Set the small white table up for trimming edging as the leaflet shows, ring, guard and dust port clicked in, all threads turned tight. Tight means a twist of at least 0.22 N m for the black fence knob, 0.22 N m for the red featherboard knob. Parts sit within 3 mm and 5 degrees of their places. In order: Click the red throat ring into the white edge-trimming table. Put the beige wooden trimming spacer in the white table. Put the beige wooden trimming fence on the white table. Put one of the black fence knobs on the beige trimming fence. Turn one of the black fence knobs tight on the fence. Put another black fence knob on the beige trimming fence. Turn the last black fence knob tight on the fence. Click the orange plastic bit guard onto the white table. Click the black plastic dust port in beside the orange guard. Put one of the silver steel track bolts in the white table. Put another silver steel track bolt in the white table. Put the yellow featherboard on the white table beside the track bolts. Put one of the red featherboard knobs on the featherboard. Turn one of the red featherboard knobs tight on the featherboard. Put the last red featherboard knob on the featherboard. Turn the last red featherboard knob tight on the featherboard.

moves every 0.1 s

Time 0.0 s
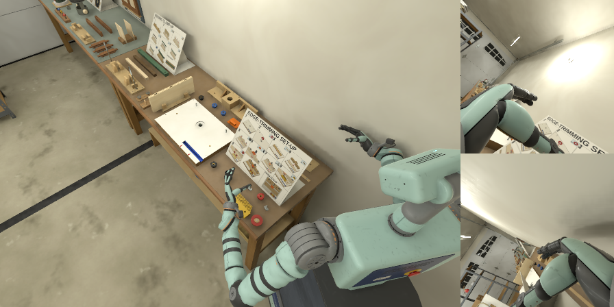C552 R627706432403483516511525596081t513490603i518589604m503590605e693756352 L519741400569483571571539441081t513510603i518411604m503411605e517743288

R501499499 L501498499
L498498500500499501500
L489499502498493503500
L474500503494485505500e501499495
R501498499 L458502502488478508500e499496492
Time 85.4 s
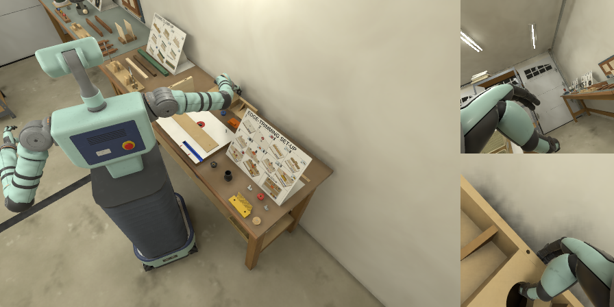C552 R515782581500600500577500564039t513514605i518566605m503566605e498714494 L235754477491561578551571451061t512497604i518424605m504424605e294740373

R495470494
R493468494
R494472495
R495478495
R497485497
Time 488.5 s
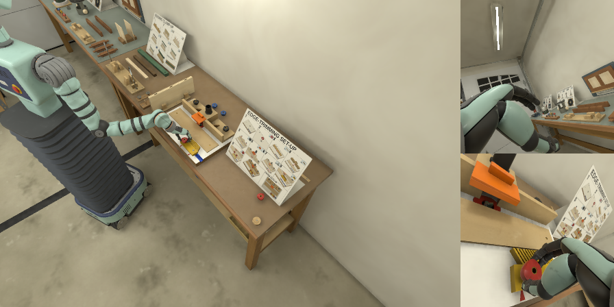C552 R443781488500600500599500489028t512520604i521561605m506560605e349737470 L168734635524561576526571434061t512497604i518424605m504424605e185727518

hold
R500499500500501500500
hold
R500498500500502500500
R500499500500512500500
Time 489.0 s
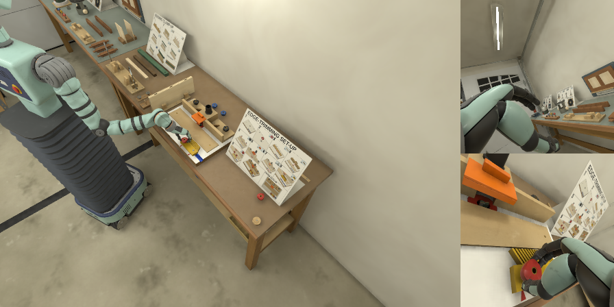C552 R443781488500600500599500486028t512520604i521561605m506560605e349737472 L168734635524561576526571435061t512497604i518424605m504424605e185727518

R500499500500522500500
R500498501499527500500
R500498501499528500500t506534485m498481492
R500499500499528500500
R500499500499526500500
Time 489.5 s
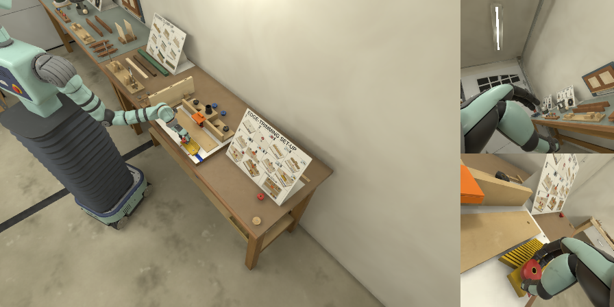C552 R443781488500600500579500438028t514520604i521561605m504559605e351737489 L168734635524561576526571434061t512497604i518424605m504424605e185727518

R500498500499516500500
hold
hold
hold
hold
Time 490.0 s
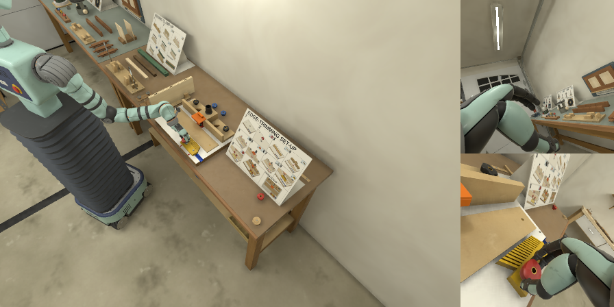C552 R443781488500600500573500431027t515520604i521561605m504559605e352736494 L169734635524561576526571435061t512497604i518424605m504424605e185727518

R500499500500512500500
R500499500500524500500
R500498500500527500500t502534485
R500498500499527500500
R500498500499528500500
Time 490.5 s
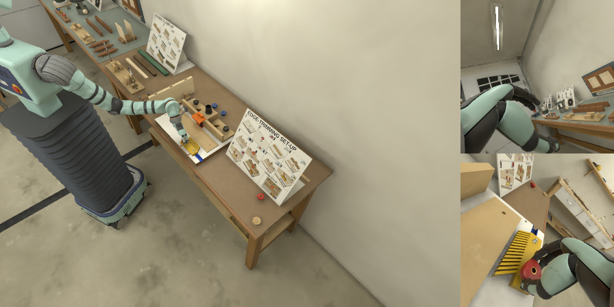C552 R443781488500600500537500407027t515520604i521561605m504559605e359732504 L169734635524561576526571434061t512497604i518424605m504424605e185727518

R499498499499526500500
R499498499499515500500
R499498499500505500500
R499498499t501535485
hold
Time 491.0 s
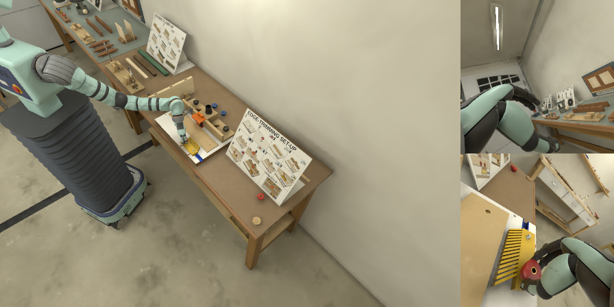C552 R443781488500600501518501402027t514520604i521561605m504559605e365727509 L169734635524561576526571434061t512497604i518424605m504424605e185727518

R499498499499501500500
R499498499499510500500
R499498499500519500500
R499498499500523500500
R499498498499524500500
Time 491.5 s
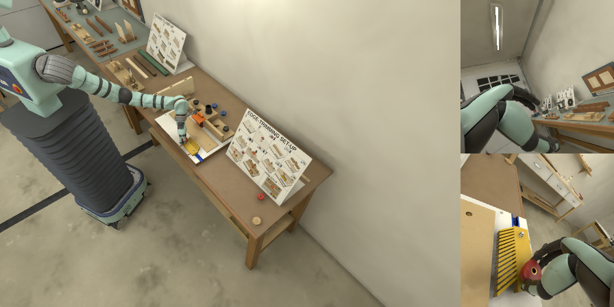C552 R444781488500600500489500401027t513520604i521560605m504559605e371722512 L169734635524561576526571434061t512497604i518424605m504424605e185727518

R499499498499524501500
R499498498500523501500
R498498498500514500500
hold
R498498498500501500500
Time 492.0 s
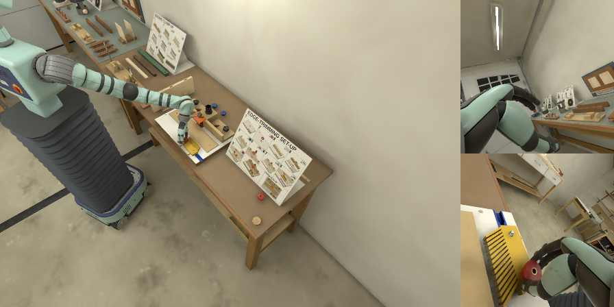C552 R444781488500600500463500407027t512520604i521560605m504559605e381715512 L169734635524561576526571434061t512497604i518424605m504424605e185727518

hold
Rt502527490i497485496m501487495
Rt500510498i499495499m501495499
Rt500499500i500501500m499500500
Rm499501500
Rt500500499i500502500m499502500
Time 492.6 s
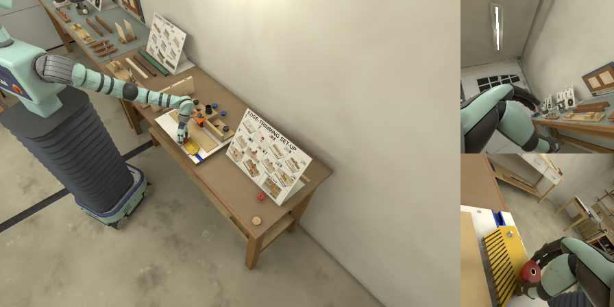C552 R443781488500600500463500407032t512516605i521561605m504560605e381715512 L169734635524561576526571434061t512497604i518424605m504424605e185727518

Rt500499500i500503500m500503500
Rt500495500i500506500m500506500
Rt500492500i500508500m501508500
Ri500505500m501506500
R500499500t500497500
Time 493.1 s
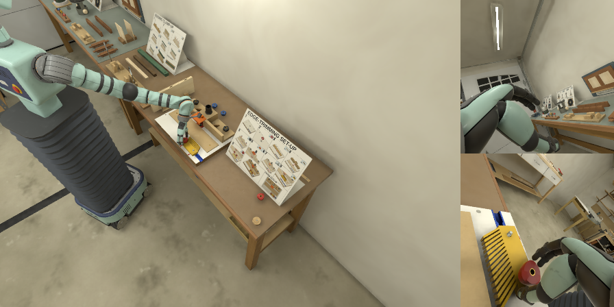C552 R443781488500600500463500407046t512509604i521569605m505568606e381715511 L169734635524561576526571434061t512497604i518424605m504424605e185727518

Rt500501500i499500500
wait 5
R499498499
hold
hold
R500499500
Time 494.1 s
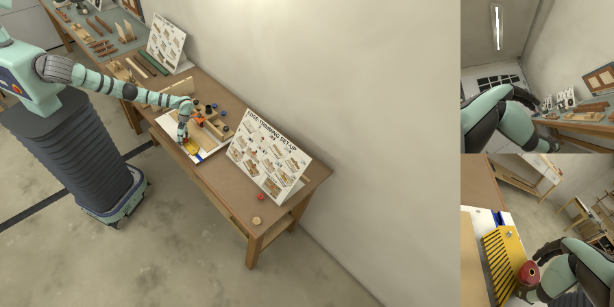C552 R443781488500600500463500407046t512510604i520569605m505569606e380715512 L169734635524561576526571434061t512497604i518424605m504424605e185727518

R500499500500496500500
R500499499500478500500e477520499
R500499499500459500500
R499498501500450500500
R499498501500448500500
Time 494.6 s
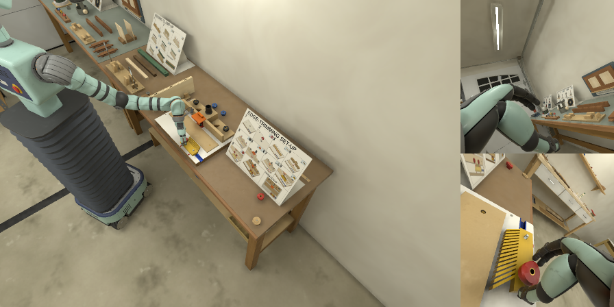C552 R443780488499600500523500403046t512510604i520569605m505569606e366726509 L169734635524561576526571434061t512497604i518424605m504424605e185727518

R499499500500448499500e459530462
R500500499500448499500
R500500499501448500500
R500500499501448500500e482511441
R501499500501448499500e492503432
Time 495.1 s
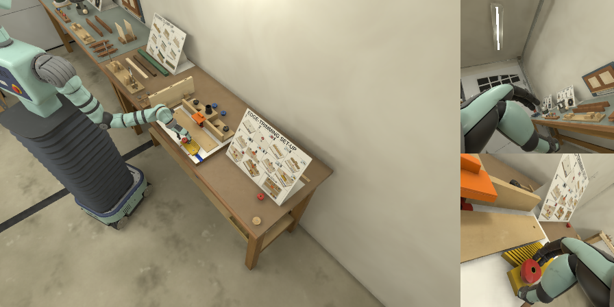C552 R443781488500600499594500465046t512510604i520569605m505569606e349738485 L168734635524561576526571435061t512497604i518424605m504424605e185727518

R500499500501448500500e503492422
R500499499501448501500
R499500499502451501500
R500499498502470500500
R500498498502490500500
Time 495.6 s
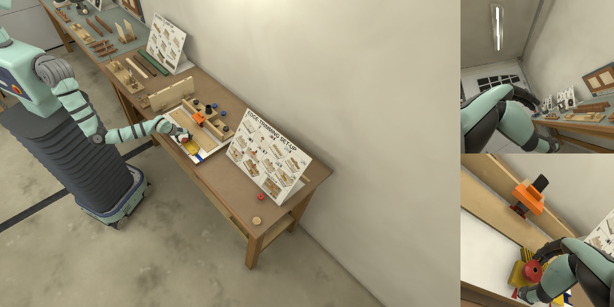C552 R443781487501600499592500539046t512510604i520569605m505569606e354730452 L168734634524561576526571435061t512497604i518424605m504424605e185727518

hold
hold
R501499501
hold
Rt500505500i500495500m501495500
